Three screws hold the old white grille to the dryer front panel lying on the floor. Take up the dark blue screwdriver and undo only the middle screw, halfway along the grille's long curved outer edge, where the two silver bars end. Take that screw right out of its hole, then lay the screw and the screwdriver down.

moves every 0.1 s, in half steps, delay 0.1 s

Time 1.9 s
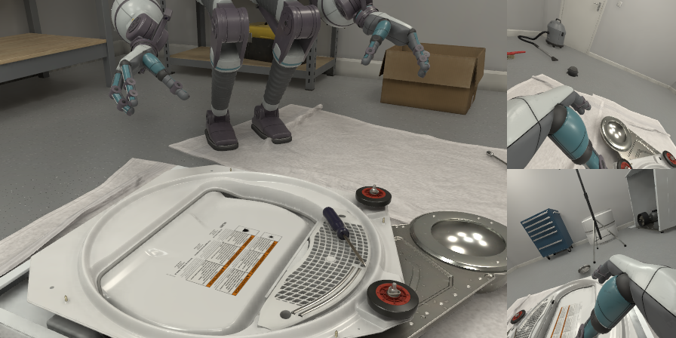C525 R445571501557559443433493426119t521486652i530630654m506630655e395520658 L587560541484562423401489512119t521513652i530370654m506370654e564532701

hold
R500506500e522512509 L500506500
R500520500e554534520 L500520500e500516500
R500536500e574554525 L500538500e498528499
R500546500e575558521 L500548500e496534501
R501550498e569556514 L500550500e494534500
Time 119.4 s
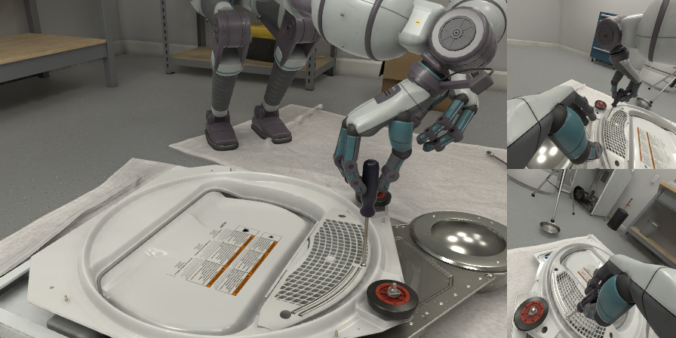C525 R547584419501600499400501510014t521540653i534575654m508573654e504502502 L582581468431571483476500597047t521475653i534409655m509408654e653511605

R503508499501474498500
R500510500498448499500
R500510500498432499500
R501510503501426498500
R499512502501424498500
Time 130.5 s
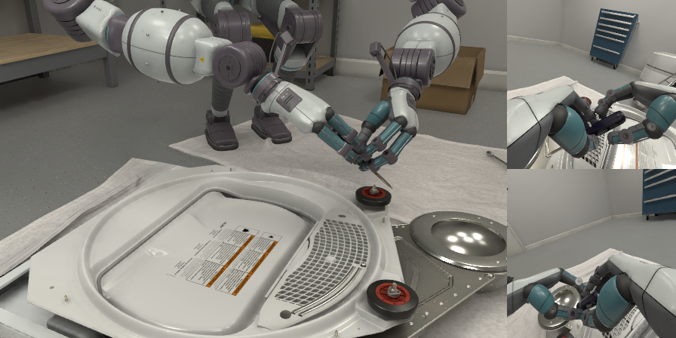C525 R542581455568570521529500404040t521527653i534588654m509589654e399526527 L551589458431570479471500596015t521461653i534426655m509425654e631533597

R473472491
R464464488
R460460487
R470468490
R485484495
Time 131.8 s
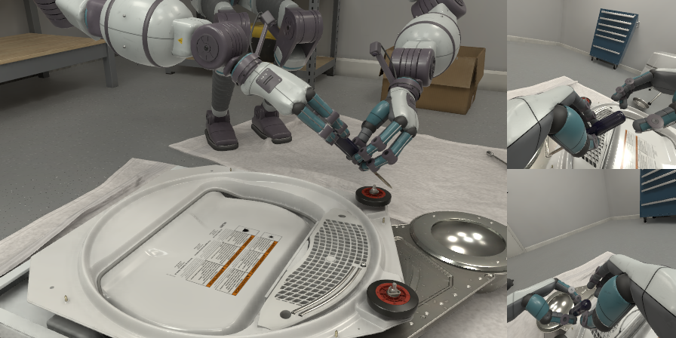C525 R533572452568570521530500404049t521518655i532601657m508576646e391518525 L551589458431570479471500596015t521461653i534426655m509425654e631533597

Rt500479496
Ri494507498m501500485
Rm500501493
Rm500501496
hold
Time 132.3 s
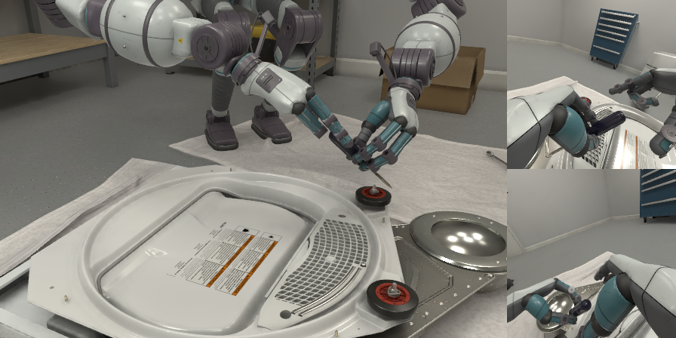C525 R533572452568570521530500404085t521486652i522629653m508554594e391518525 L551589458431570479471500596015t521461653i534426655m509425654e631533597

hold
hold
hold
Lt505481494
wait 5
Rt500509502i500497501 L508492503
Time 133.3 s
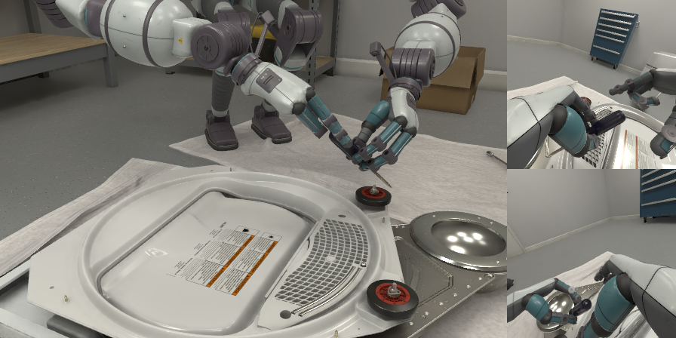C525 R533572452568570521530500404085t521486651i522628653m508555593e391518525 L551589458431570479471500596015t522461653i534426655m509425654e631533597

Rt500512502i500494501 L517482506
Rt500515501i500491501 L527472507
Rt500513500i500490500 L533464509
R501504496499502502500t500511500i500490500 L544462513i498511496
R503508491500504506500t500510500i500490500 L553462518
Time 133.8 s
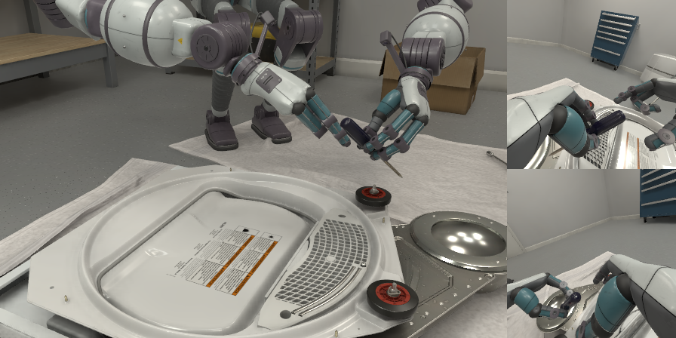C525 R533572452568570521529500404061t521503653i522616655m508555593e391518525 L557582460432570479471500596015t522461653i534426655m509425654e635530599

R506514487499506508500t500509497i500489500 L569476521500504500500e557444519
R507518485501508511500t501510491i500489494 L577490523500506500500e561434514
R509522484500510513500t502511483i501489488 L575504521500506500500e554436509
R511524478499512515500t502509483i502490484 L566510518500506500500
R513528475500512519500t502507488i503491486e539522492 L553510513
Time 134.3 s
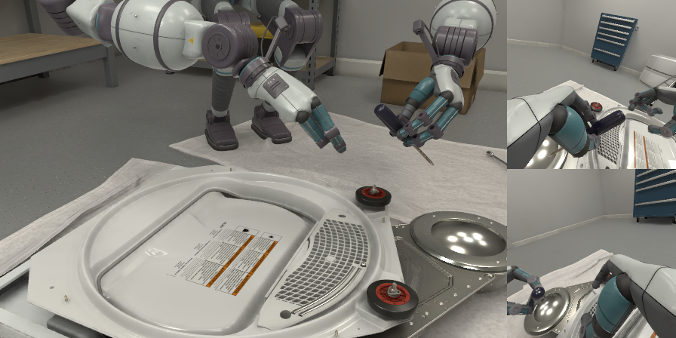C525 R534576448563576517523502403035t523520641i522597646m508555593e396523526 L575579465431570481474500597015t522461653i534426655m509425654e649517604

R513532473499514521500t500507495i502491492e546520488 L540508511503504499500
R516536470499516523500t500509499i502491497 L519504506
R518540466499516523500t500510500i501491500
R520542465500518525500t500506500i501490500 L499502502500500500500
R519544462499518527500t500504500i500495500
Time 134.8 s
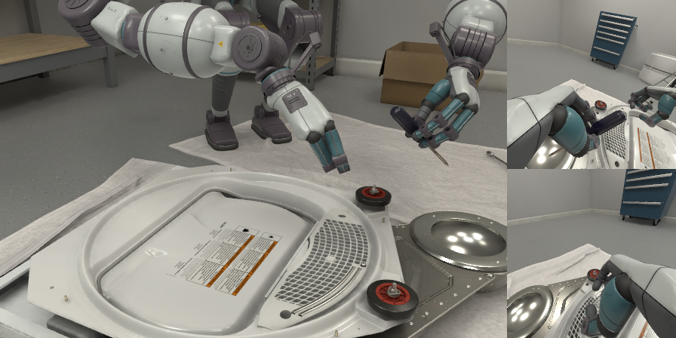C525 R538586439550586509509506401016t524533634i526583636m508555593e409529523 L582580467431571483476500597015t522461653i534426655m509425654e653510604

R521542463499518527500t500505500i500495500
R519542462498520527500t500496499i500498499
R521542463498520527500t500500498i501493497m500500497e582508476
R520540465498518527500t500499500i500499500m500500499
R518538466498516525500t500503501m500500501
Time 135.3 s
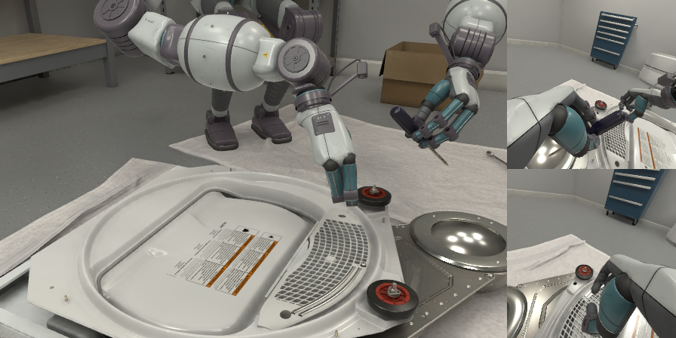C525 R542598429529596503490506401010t524534632i527575634m508555592e429533518 L582581468431571483476500597015t522461653i534426655m509425654e653510605

R516538470499514523500t500504501m500500502
R516534472499514521500t500501500i500499500m500500501
R515532475500514519500t501505498i501494498m500500497
R511532480499512516500t500501500i500500499m501500500
R507534485499510515500t500502500i500502500m500500501
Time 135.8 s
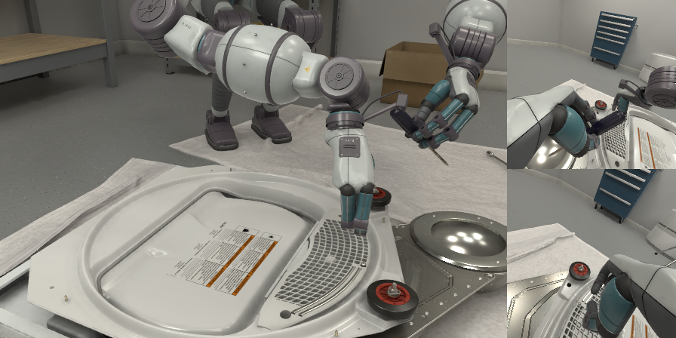C525 R545607421512599501476503403005t524539633i527574635m508554592e450533514 L582581468431571483476500597015t522461653i534426655m509425654e653510605

R505534491498506512500m500500502
R504530495499506508500
R502528501500504506500e528498499
R502526501498504506500e522496499
R502522501499504504500
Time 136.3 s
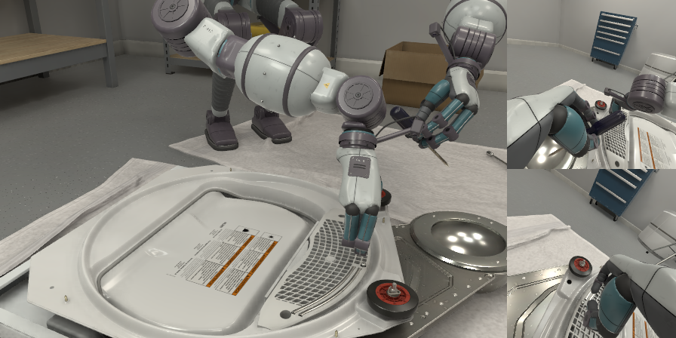C525 R546616420503600500471501404005t524540633i527577635m509554593e461533513 L582581468431571483476500597015t522461653i534426655m509425654e653510605

R500518500501502504500
R498514499501502504500
R502510501
R502506501
hold
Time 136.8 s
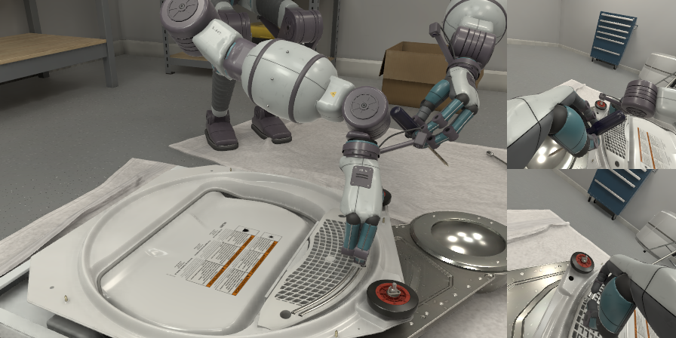C525 R546620420500600500469500405005t524540633i527577635m509554593e466533514 L582581468431571483476500597015t522461653i534426655m509425654e653510605

hold
R500500500
R501504498
R501506498
R501508496
R499510496
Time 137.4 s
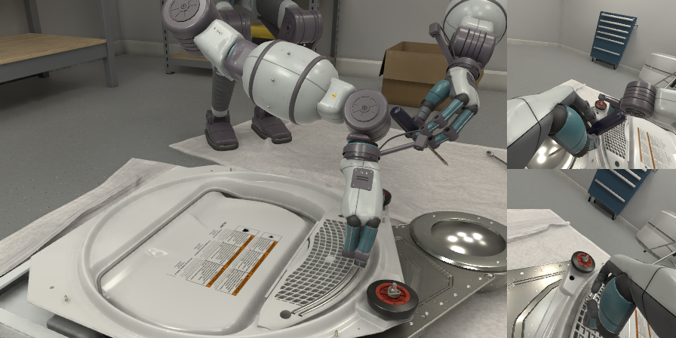C525 R546621420500600500469500405005t524540633i527577635m509554593e467533514 L582581468431571483476500597015t522461653i534426655m509425654e653510605

R501510496
R501510498
R500510500
R500510500
R502510501
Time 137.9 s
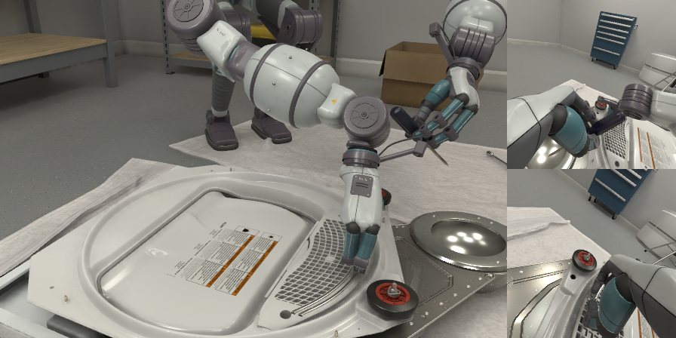C525 R546624419500600500469500405005t524540633i527577635m509554593e468533514 L582581468431571483476500597015t522461653i534426655m509425654e653510605

R502510501
R500510500
R498510499
R500500500
hold
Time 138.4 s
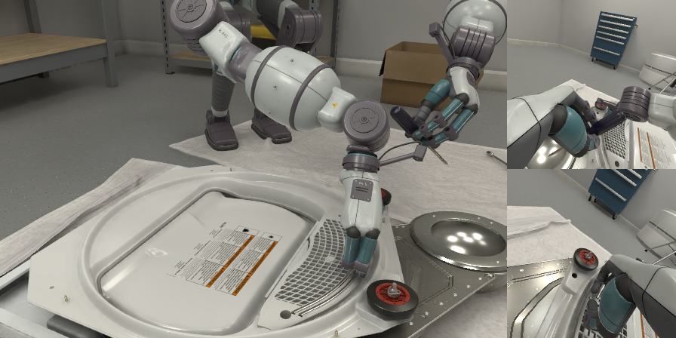C525 R546626419500600500469500405005t524540633i527576634m509554593e470533515 L582581468431571483476500597015t522461653i534426655m509425654e653510605

Ri499501501
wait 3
Rt500501500i500500501
R498502499t500505500i500496500
hold
Rt500504500i501495500
Rt500503500i500496500
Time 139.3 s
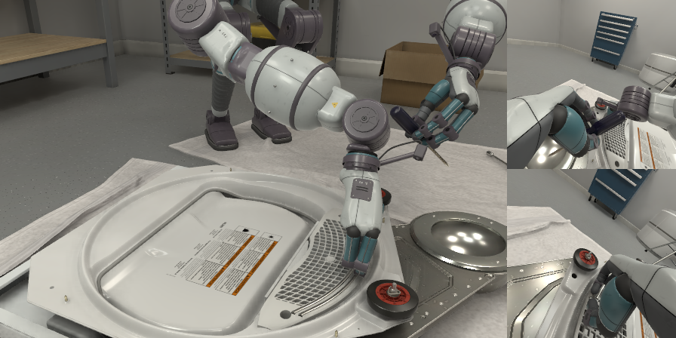C525 R546625419500600500469500405001t524543633i527574635m509554593e470533514 L582581468431571483476500597015t522461653i534426655m509425654e653510605

Rt500503500i501496500
Rt500503500i500496500
Rt500503500i500496500
Rt500499500i500496501
Rt500500499i500501500
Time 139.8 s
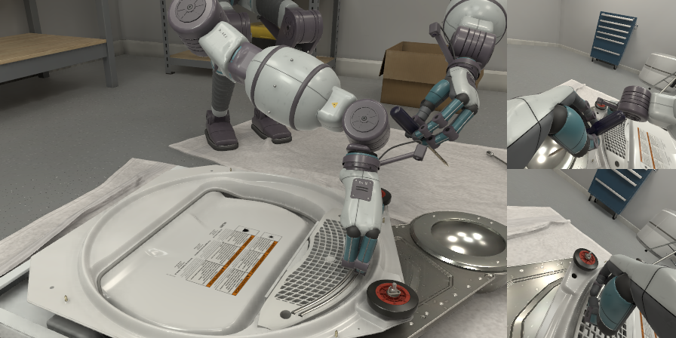C525 R546625419500600500469500405000t524547633i527569635m509554593e470533514 L582581468431571483476500597015t522461653i534426655m509425654e653510605

Rt500501499i500499499m500500499
Rt500503498i500499498m500499496
Rt500504499i500498499
R500502500t501503499m500500496
Rt501502500m500500496
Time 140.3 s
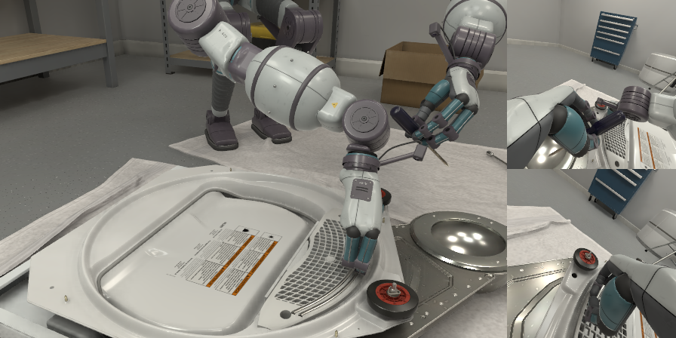C525 R546626419500600500469500405000t524548632i528568634m509554590e470533515 L582581468431571483476500597015t522461653i534426655m509425654e653510605

Rm500500496
Rm500500496
Rm500500496
Rm500501497
hold
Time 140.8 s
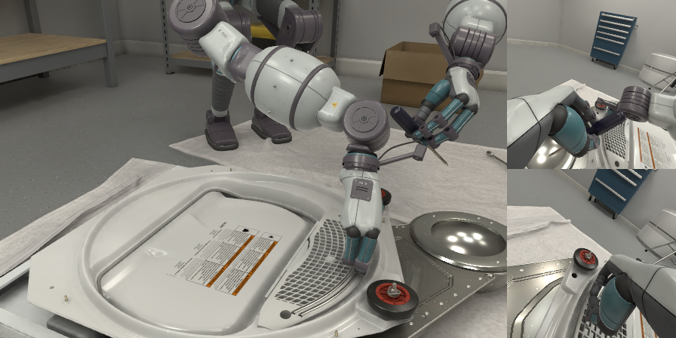C525 R546626419500600500469500405000t524548632i528568634m509554584e470533515 L582581468431571483476500597015t522461653i534426655m509425654e653510605

hold
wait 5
R500498500
R500496500
R500492500t501502499
R500490500t501501500i500499500
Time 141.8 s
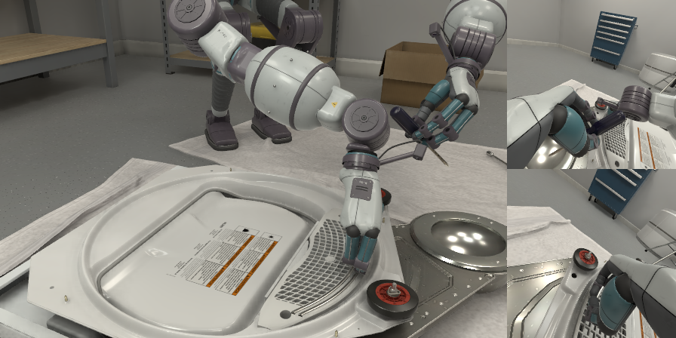C525 R546625419500600500469500405000t524548633i528568634m509555583e469533515 L582581468431571483476500597015t522461653i534426655m509425654e653510605

R500486500m500500501
R502484501m500500502
R500482500
R500482500
R500482500 Lt504480494i497512496m500507498
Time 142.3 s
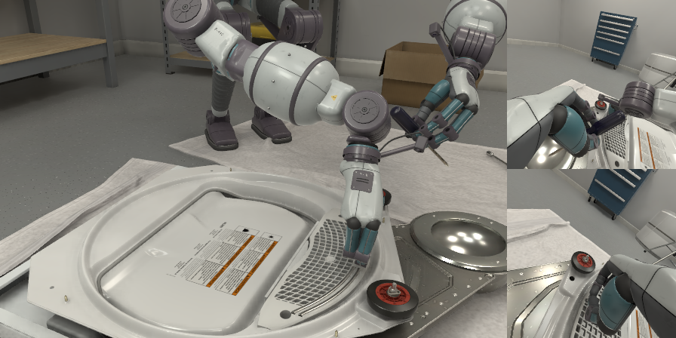C525 R546621419500600500469500405000t524548633i527568635m509555584e467533514 L582581468431571483476500597015t522461653i534426655m509425654e653510605

R500484500
R498488499
R500492500
hold
hold
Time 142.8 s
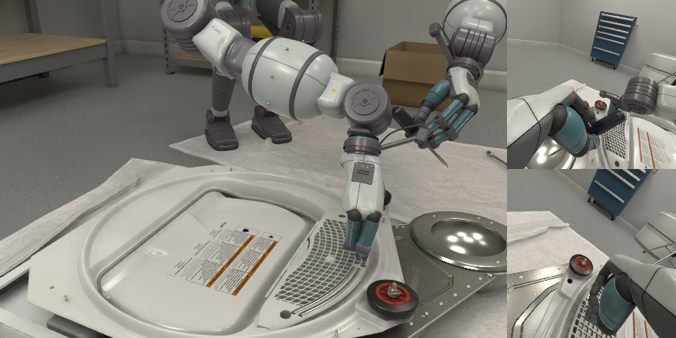C525 R546618419500600500469500405000t524548633i527568635m509555584e466533514 L582581468431571483476500597015t522461653i532426655m510425655e653510605

hold
R498486499
R491472501499498497500
R468476502498494493500
R444490505500490487500e403506506
R418500506500484481500t500502499i501498499e372506512 L500500500i499511497m499508497
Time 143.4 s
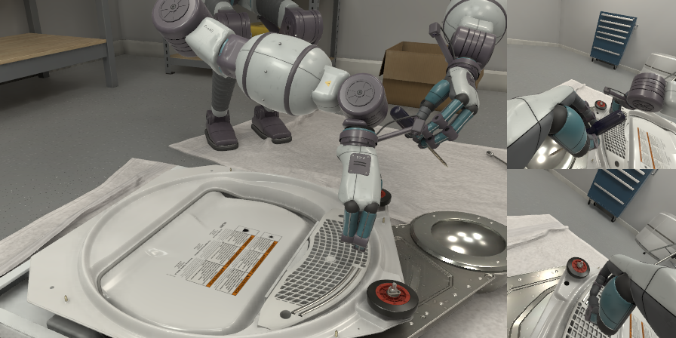C525 R543614419502600499470500404000t524548633i527568635m509555584e459533514 L582581468431571483476500597015t522461653i532426655m510425655e653510604

R405498506499480477500i501497499m500500499e356502522
R394500509500480475500m500500498e351496529
R392500508500478475500t500502499e355486530
R390500508499478472500t500503499e359476531 L500500500
R390500508499478472500e368466530
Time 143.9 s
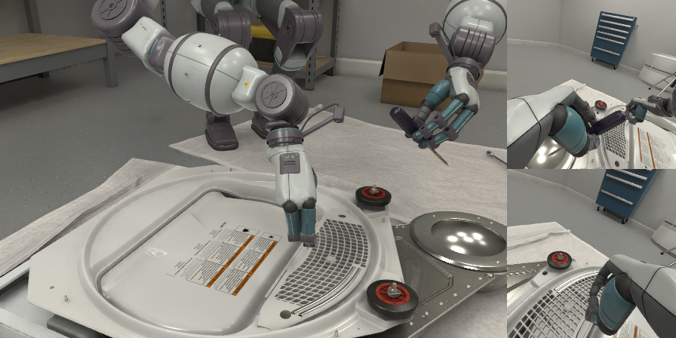C525 R520613421521598500487503401000t524548633i528567635m509555583e424533519 L582581468431571483476500597015t522461653i533426655m509425655e653510605

R392502507501478473500e384458525
R399508507501478473500i500497499e401452518
R417524504500480475500e430456506
R435544504499482478500e461462491
R462556500499488483500e492474479
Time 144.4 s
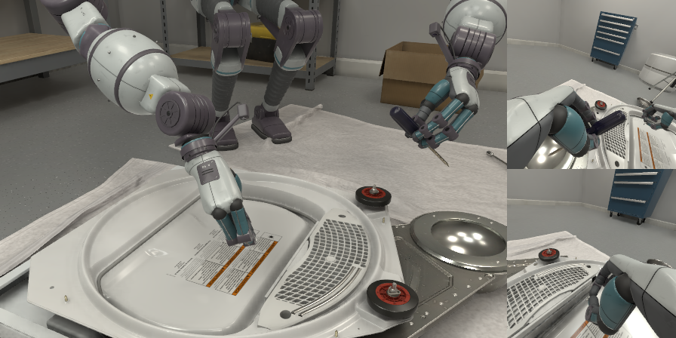C525 R495615423542591505508502400000t524549633i528567635m509555582e397523524 L582580468431571483476500597015t522461653i533426655m509425655e653510605

R479558499500492487500 L500500500
R494552498501494492500
R496544499499496496500
R500532500499496496500e525482468
R498524499e521486475
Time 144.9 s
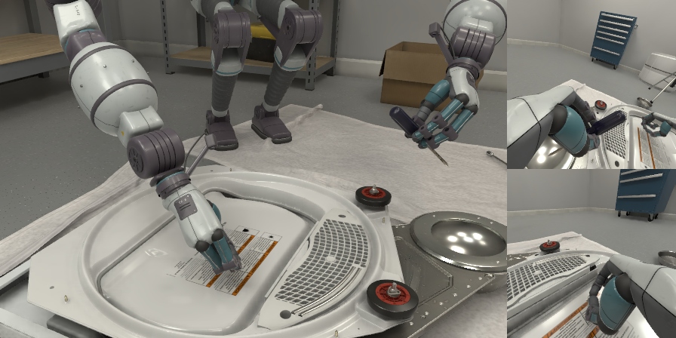C525 R490628424550586508516500401000t524549633i528566635m509555582e399517517 L582581468431571483476500597015t522461653i533426655m509425655e653510605

R497514497t500502499i500499499e514492484 L500500500
Rm500500501e506498494
Rm500500502
hold
R501500498m500500502
